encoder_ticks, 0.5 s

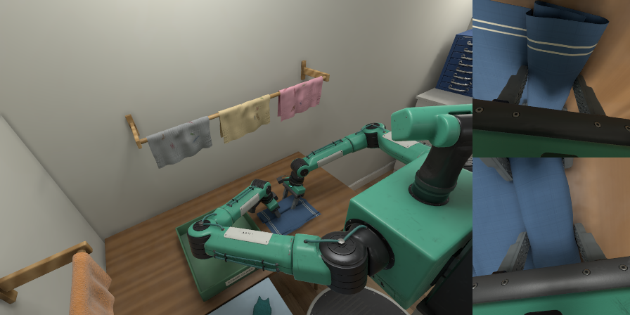R joints 79 22 -99 97 82 -60 -13, 546 30 797, 1 31 -95, 100 -3 0, 63. L joints 78 42 -99 105 85 -59 -29, 546 123 796, 1 -31 -95, 100 -2 1, 63. Torso joints 596. Base. Camera -103 559 1730, 74 -32 -60, -48 -87 -13
2945,2298,916,3151,2975,1363,1902,63,2941,2530,918,3245,3016,1374,1716,63,596,0,0,2048

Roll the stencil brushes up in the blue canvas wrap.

2945,2299,916,3150,2977,1362,1901,54,2940,2530,919,3244,3017,1374,1714,51,596,0,0,2048
